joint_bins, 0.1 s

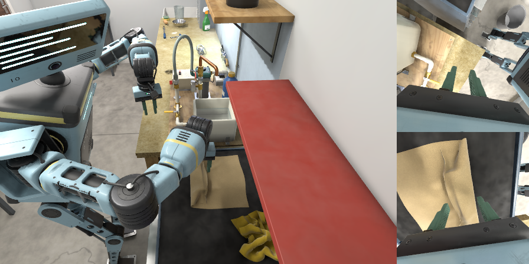R joints 112 38 -95 95 -86 88 -27, 510 -196 59, -1 0 -100, -99 12 1, 65. L joints 124 32 -90 122 107 -90 7, 349 96 141, 0 0 -100, -99 -12 0, 30. Torso joints 475. Base. Camera 403 -738 746, 14 73 -67, 98 -19 0

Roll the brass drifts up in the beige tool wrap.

127 129 127 130 127 127 130 139 128 128 128 128 128 128 128 69 128 128 128 128
